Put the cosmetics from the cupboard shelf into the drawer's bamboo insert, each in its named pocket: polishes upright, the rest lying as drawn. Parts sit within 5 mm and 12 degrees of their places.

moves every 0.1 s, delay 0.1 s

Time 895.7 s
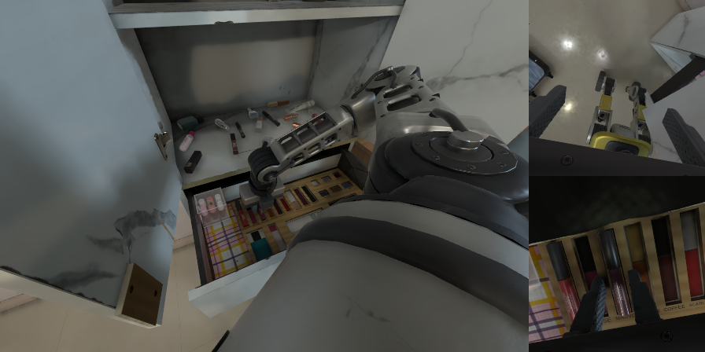C545 R496623336493598516592500539027e563538344 L407515255501600501557498582110e404486187 E450545

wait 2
R500494500
R500486500
R499473500501499501500
R499461500501498501504
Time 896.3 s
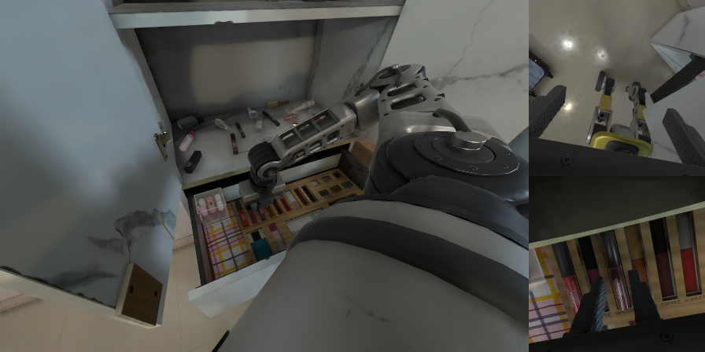C545 R496619336493598516592500539027e564537344 L407515255501600501557498582110e404486187 E450545

R497449502503497502500
R494441506505496504500
R489441515508494506500
R484447527512492507500
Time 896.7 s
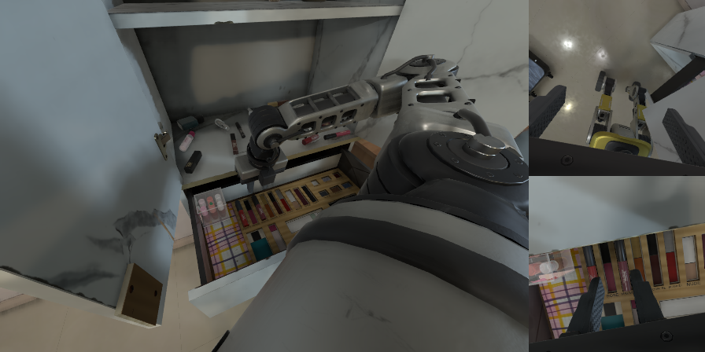C545 R494596338487597521590503544031e571533340 L407515255501600501557498582110e404486187 E450545

R479459540517491510500
R475470550520491513500
R473481556518492512500
R472489559513493509500
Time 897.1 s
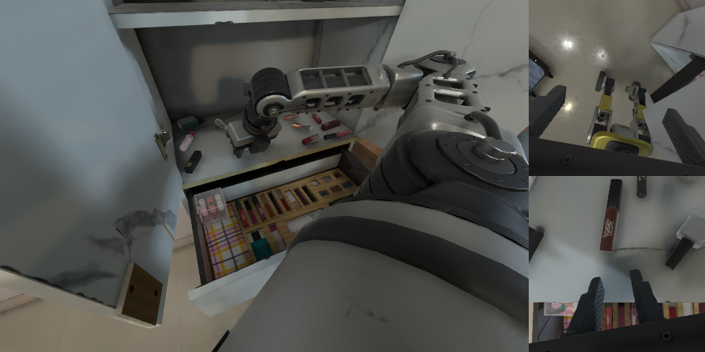C545 R484580356468585541583504556031e574532338 L407515255501600501557498582110e404486187 E450545

R470495560510494506500e484497509
R470499560508494504500e478496511
R472502556508494504500e477498511
R475504550508495504500e478500510
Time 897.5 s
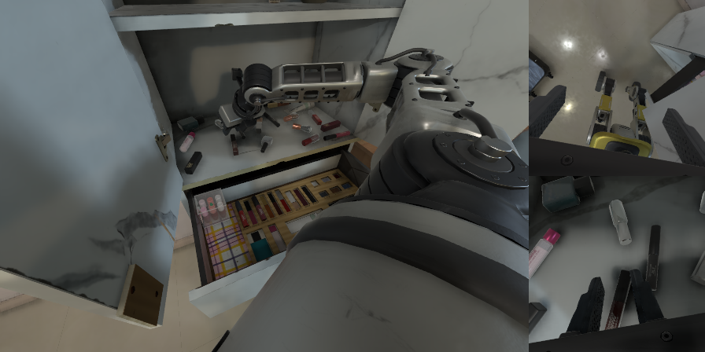C545 R472578381458576549577502564031e568532342 L407516255501600501557498582110e404486187 E450545

R481504538506497503500e481499508
R488503525504498502500
R494502512
hold
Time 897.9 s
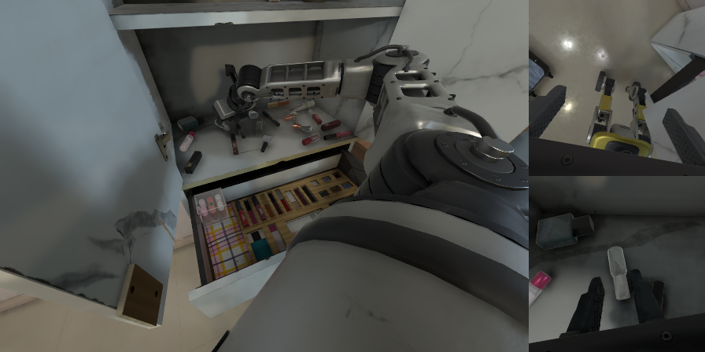C545 R465579396453571552574500567031e560531345 L407516255501600501557498582110e404486187 E450545

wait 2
R500500500
R500501500
R500507500
R500513500500501500500
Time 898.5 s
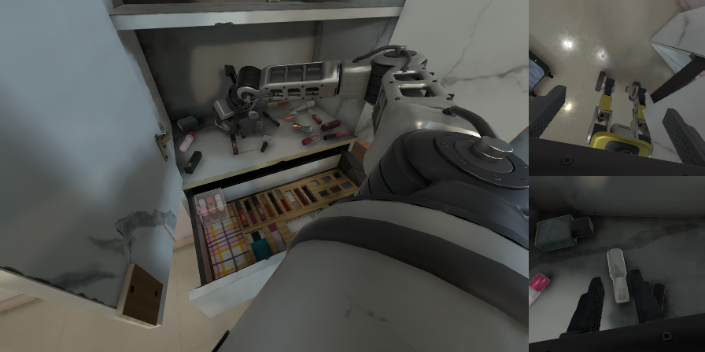C545 R465580396452571552574500567031e559531346 L407516255501600501557498582110e404486187 E450545

R500514500
R500511500
R500506500
R500502500
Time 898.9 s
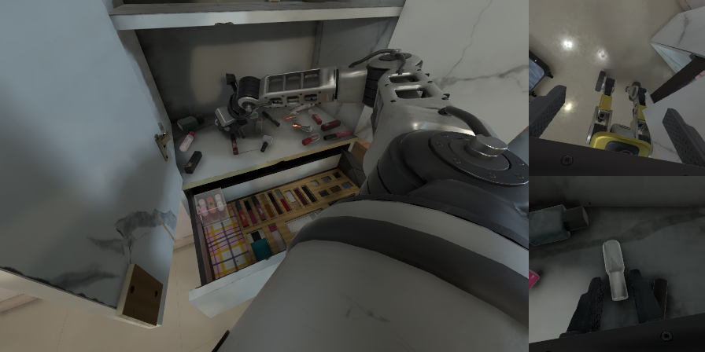C545 R465585396453571553575500567031e559532346 L407516255501600501557498582110e404486187 E450545

hold
R500500500500500500480
hold
hold
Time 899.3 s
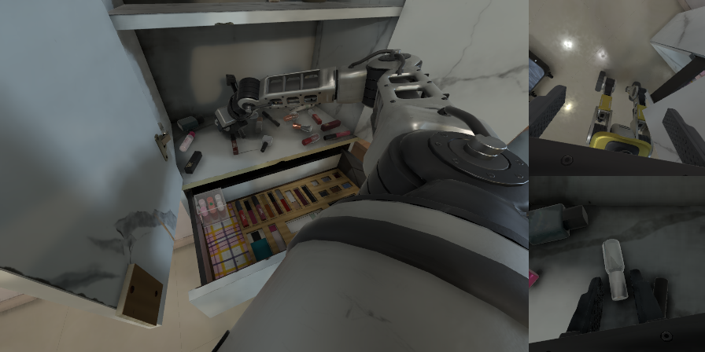C545 R465585396453571553575500567018e559532346 L407516255501600501557498582110e404486187 E450545

hold
hold
R500500500500500500494
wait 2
R500493500
R501485499
R507481496497504504500
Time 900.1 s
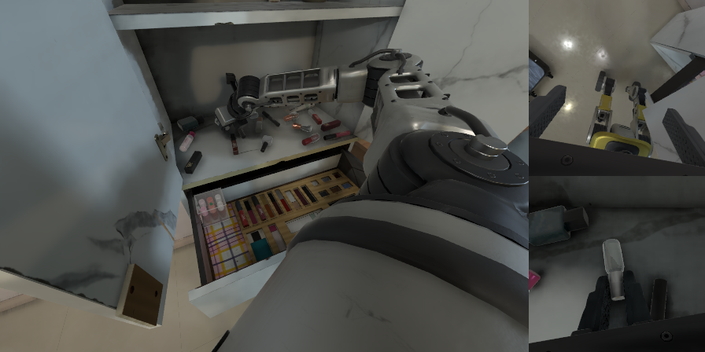C545 R465583396453571553575500567016e559532346 L407516255501600501557498582110e404486187 E450545

R516482492493510508500
R529486486487517515500
R540490481482522520500
R546495477479525522500
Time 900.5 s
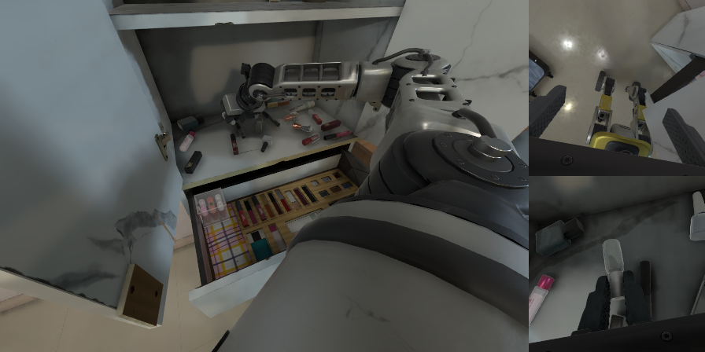C545 R474577391451570552584521550016e567532342 L407516255501600501557498582110e404486187 E450545

R547498475477527522500
R546500474476527522500e543508460
R546502473476526522500e540510456
R546502472475526521500e538511451
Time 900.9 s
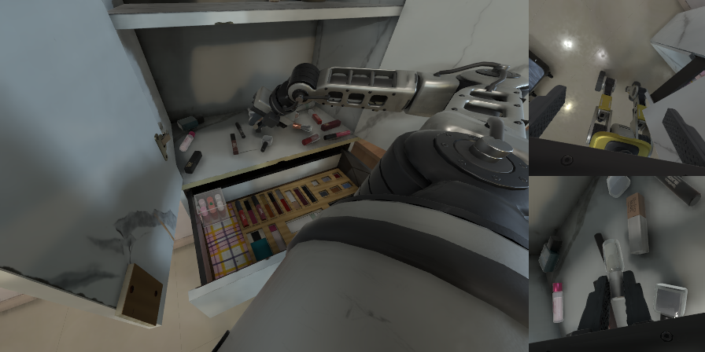C545 R494575380448570548581558503016e587534328 L407515255501600501557498582110e404486187 E450545

R545500471474527520500e531511450
R542498470473527519500e527513448
R541497469472527519500
R539496469472527518500
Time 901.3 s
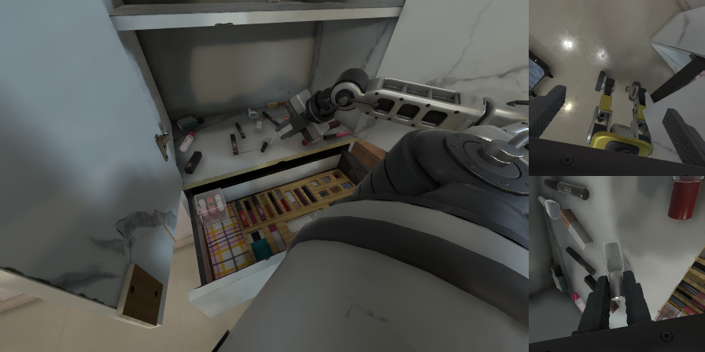C545 R513575368445572542552569450016e601539306 L407516255501600501557498582110e404486187 E450545

R537498471471527516500
R534504478471528514500e507504462
R531512486471528512500e505502471
R529525497473529511500e501500484
